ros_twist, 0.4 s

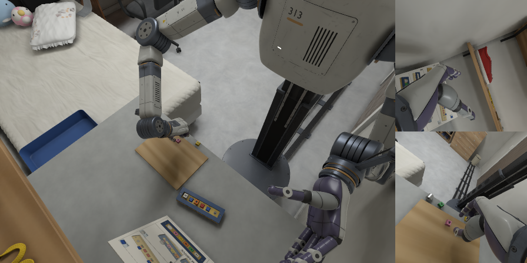R 378 -266 851, 0 0 -100, -100 5 0, 18, tips 15 24 124, 15 70 126, 6 44 74, -10 40 66, -22 39 60. L 525 191 1257, 79 -59 14, -61 -75 26, 96, tips 15 12 123, 21 -106 124, 4 -106 125, -13 -107 122, -28 -104 102. Base. Camera 652 135 1642, -37 -38 -85, -68 73 -3

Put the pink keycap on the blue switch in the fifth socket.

right_twist: {linear: {x: -0.005, y: -0.005, z: -0.047}, angular: {x: 0.01, y: 0.00, z: 0.09}}
right_gripper: {position: 0.018}
right_thumb: {thumb_x: 0.000, thumb_y: 0.000, thumb_z: 0.000}
right_index: {index_x: 0.000, index_y: 0.000, index_z: 0.000}
right_middle: {middle_x: 0.000, middle_y: 0.000, middle_z: 0.000}
right_ring: {ring_x: 0.000, ring_y: 0.000, ring_z: 0.000}
right_little: {little_x: 0.000, little_y: 0.000, little_z: 0.000}
left_twist: {linear: {x: 0.000, y: 0.000, z: 0.000}, angular: {x: 0.00, y: 0.00, z: 0.00}}
left_gripper: {position: 0.096}
left_thumb: {thumb_x: 0.000, thumb_y: 0.000, thumb_z: 0.000}
left_index: {index_x: 0.000, index_y: 0.000, index_z: 0.000}
left_middle: {middle_x: 0.000, middle_y: 0.000, middle_z: 0.000}
left_ring: {ring_x: 0.000, ring_y: 0.000, ring_z: 0.000}
left_little: {little_x: 0.000, little_y: 0.000, little_z: 0.000}
cmd_vel: {linear: {x: 0.000, y: 0.000}, angular: {z: 0.000}}
